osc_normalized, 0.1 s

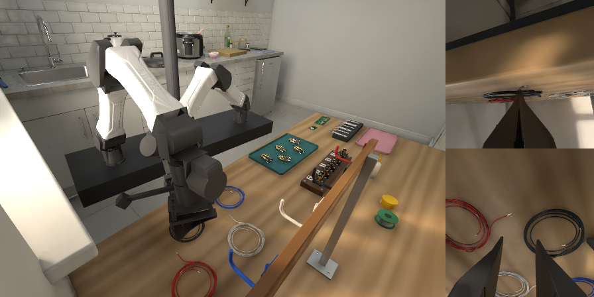R 453 -267 867, 8 9 -99, -90 44 -4, 40. L 353 -198 812, 79 -15 -60, 19 98 0, 0. Camera 779 -412 1308, -65 55 -52, 63 78 4

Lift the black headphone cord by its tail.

[0.002, -0.001, -0.001, 0.000, 0.000, 0.000, -0.07, 0.002, 0.010, 0.001, -0.007, 0.004, -0.005, 1.00]
